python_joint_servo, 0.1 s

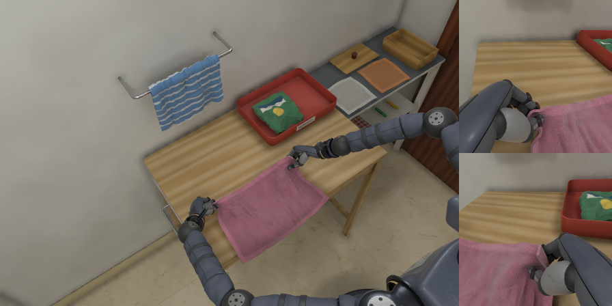R joints 96 16 -131 75 60 -5 111, 658 34 878, -7 67 -74, 100 5 -5, 0, tips 18 52 119, 22 62 127, 4 56 124, -13 53 122, -28 55 110. L joints 74 55 -92 56 140 -40 -10, 670 359 877, 0 -67 -74, -100 -5 5, 0, tips 19 -49 121, 21 -59 126, 4 -51 123, -13 -50 122, -27 -52 109. Torso joints 668. Base. Camera 48 549 2099, 53 -24 -81, -50 -86 -8
right.servo_j([1.682, 0.274, -2.282, 1.308, 1.047, -0.086, 1.933])
right.gripper.move(0.000)
right.move_thumb(0.018, 0.052, 0.119)
right.move_index(0.022, 0.062, 0.127)
right.move_middle(0.004, 0.056, 0.124)
right.move_ring(-0.013, 0.053, 0.122)
right.move_little(-0.028, 0.055, 0.110)
left.servo_j([1.289, 0.953, -1.598, 0.979, 2.450, -0.693, -0.180])
left.gripper.move(0.000)
left.move_thumb(0.019, -0.049, 0.121)
left.move_index(0.021, -0.059, 0.126)
left.move_middle(0.004, -0.051, 0.123)
left.move_ring(-0.013, -0.050, 0.122)
left.move_little(-0.027, -0.052, 0.109)
torso.move(0.668)
base.move(0.000, 0.000, 0.000)

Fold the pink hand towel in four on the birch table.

right.servo_j([1.693, 0.254, -2.314, 1.288, 1.071, -0.061, 1.937])
right.move_thumb(0.021, 0.078, 0.102)
right.move_index(0.019, 0.032, 0.114)
right.move_middle(0.005, 0.048, 0.120)
left.servo_j([1.290, 0.940, -1.594, 0.955, 2.451, -0.705, -0.184])
left.move_thumb(0.021, -0.079, 0.101)
left.move_index(0.019, -0.032, 0.114)
left.move_middle(0.005, -0.044, 0.119)
left.move_ring(-0.013, -0.051, 0.122)
